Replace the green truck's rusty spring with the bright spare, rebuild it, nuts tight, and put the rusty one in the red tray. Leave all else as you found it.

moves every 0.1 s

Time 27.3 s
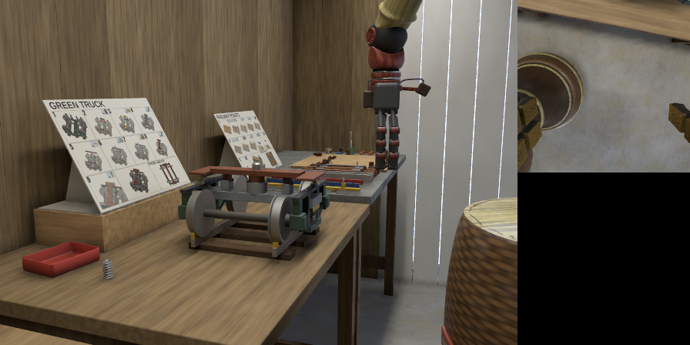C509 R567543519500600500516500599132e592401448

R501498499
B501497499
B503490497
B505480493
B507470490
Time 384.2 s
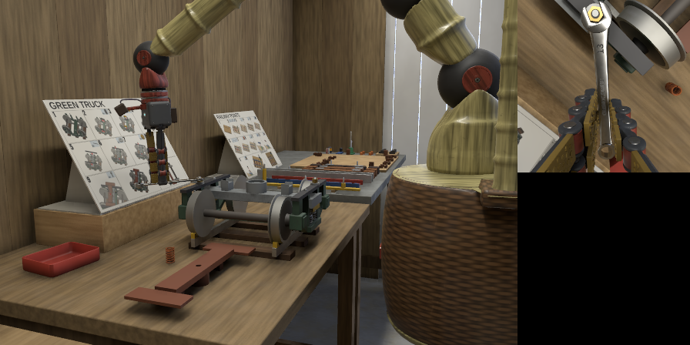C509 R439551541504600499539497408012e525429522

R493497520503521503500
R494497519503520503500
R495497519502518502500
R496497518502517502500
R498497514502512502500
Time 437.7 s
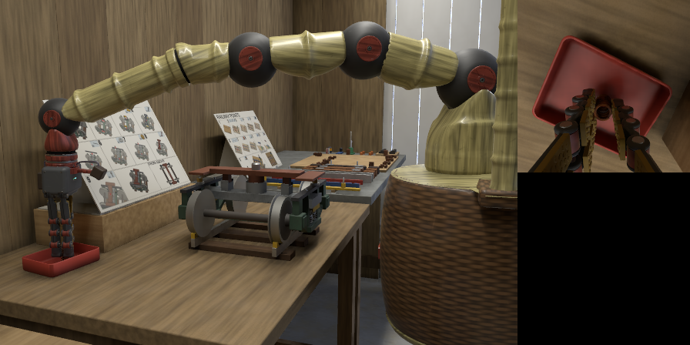C509 R393583504497600500501500600017e498484504

hold
R503501501
R503502501
hold
hold
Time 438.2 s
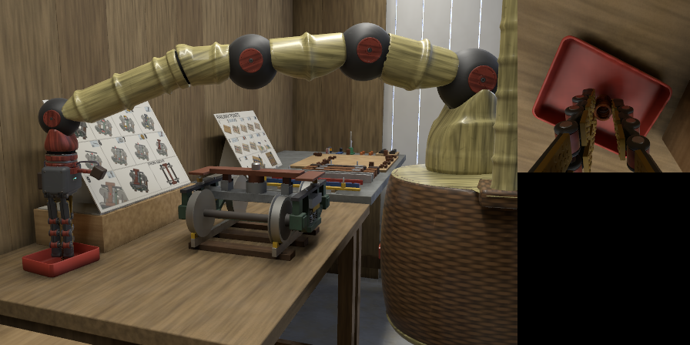C509 R393583504497600500501500600017e497485504

R503502500501500500514
hold
Re500517499
hold
hold
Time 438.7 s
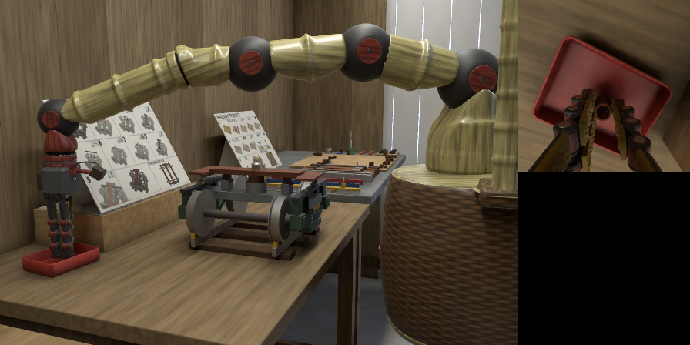C509 R393584504497600500501500600021e497487504

hold
hold
hold
hold
hold
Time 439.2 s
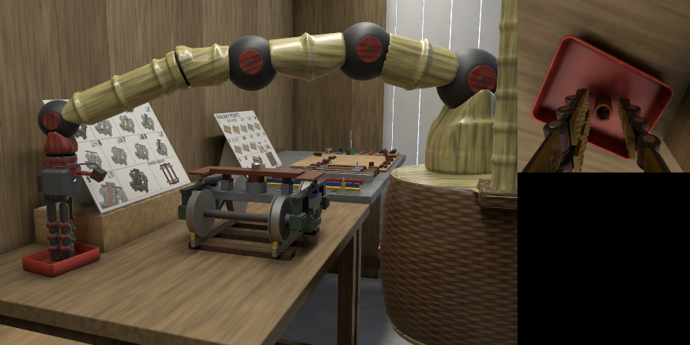C509 R393584504497600500501500600031e498486504

R503485501
R504470501499500500529
R508454501
R516449501500500500500
R523443500
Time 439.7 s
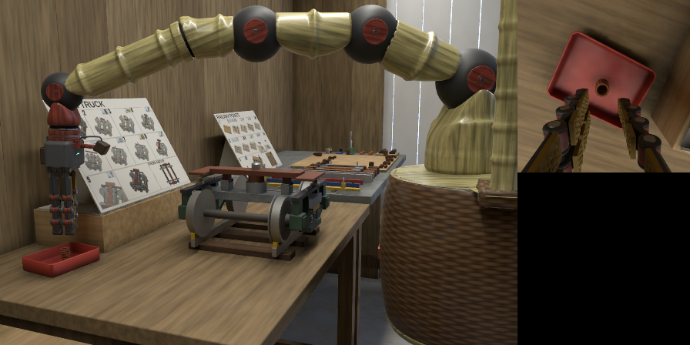C509 R396567505496600500501500600035e501472504

R528439500500500499500
R532438500500500498500
R533439500
R536442500500500497500
R537446501
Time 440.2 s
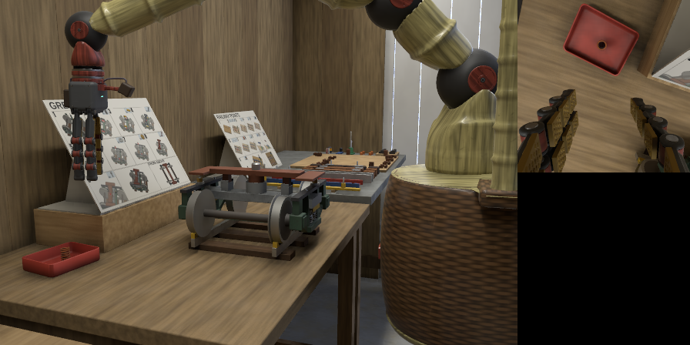C509 R412538504498600500501500600060e514441504

R534459501500500497500
R528472501
R517487500
R507495500
hold
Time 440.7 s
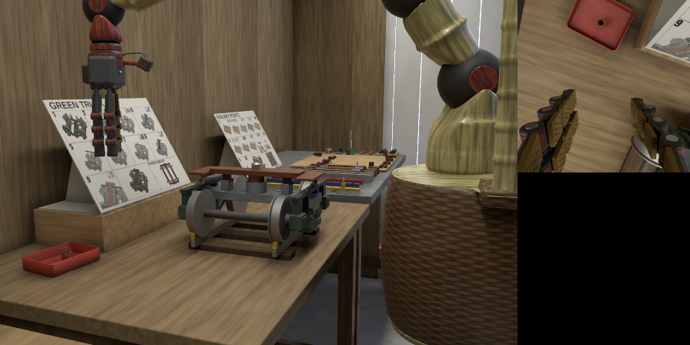C509 R421528504499600500501500600060e523429504

Re493513501
hold
hold
hold
hold
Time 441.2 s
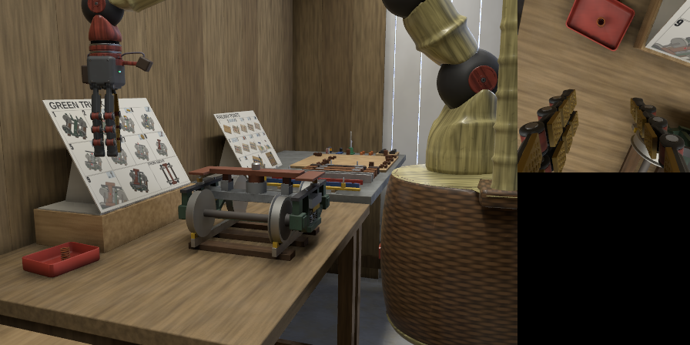C509 R421528504500600500501500600060e523429504

hold
R501498501
R501497501
hold
hold
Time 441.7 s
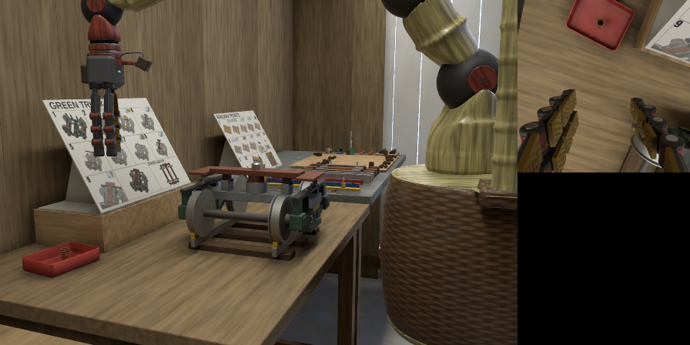C509 R421528504500600500501500600060e523430504

hold
hold
hold
hold
hold
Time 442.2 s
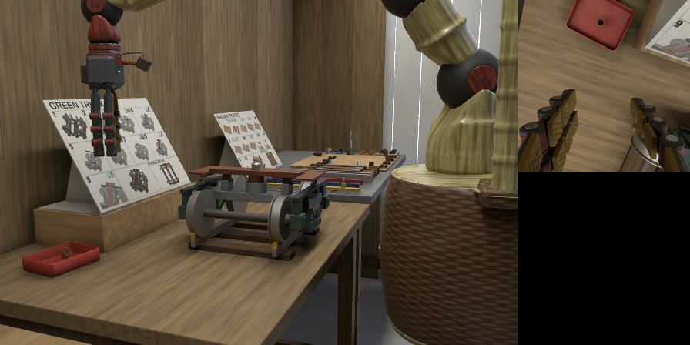C509 R421528504500600500501500600060e523430504

hold
hold
hold
hold
hold
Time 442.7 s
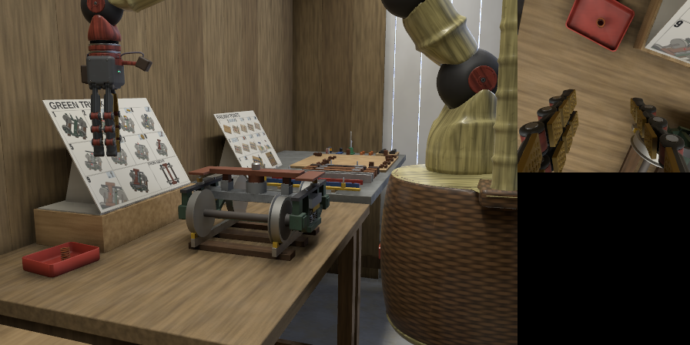C509 R421528504500600500501500600060e523430504

done
